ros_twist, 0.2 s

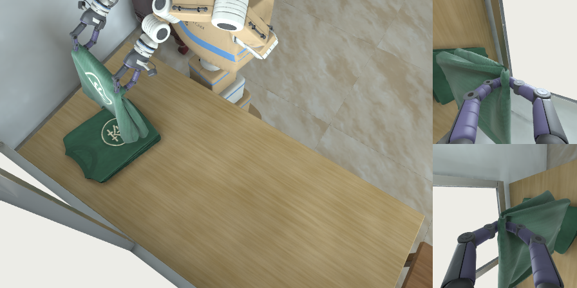R 515 -139 1189, 79 0 -61, -61 0 -79, 3, tips 0 -13 144, 0 7 144. L 516 94 1189, 79 0 -61, 61 0 79, 3, tips 0 11 144, 0 -9 144. Base. Camera 699 738 2117, -28 -28 -92, -72 69 1

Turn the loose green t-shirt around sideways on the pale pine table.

right_twist: {linear: {x: 0.047, y: 0.012, z: 0.002}, angular: {x: 0.01, y: -0.11, z: 0.00}}
right_gripper: {position: 0.000}
right_thumb: {thumb_x: 0.000, thumb_y: 0.000, thumb_z: 0.000}
right_index: {index_x: 0.000, index_y: 0.000, index_z: 0.000}
left_twist: {linear: {x: 0.048, y: 0.009, z: -0.002}, angular: {x: 0.01, y: -0.11, z: 0.01}}
left_gripper: {position: 0.000}
left_thumb: {thumb_x: 0.000, thumb_y: 0.000, thumb_z: 0.000}
left_index: {index_x: 0.000, index_y: 0.000, index_z: 0.000}
cmd_vel: {linear: {x: 0.000, y: 0.000}, angular: {z: 0.00}}
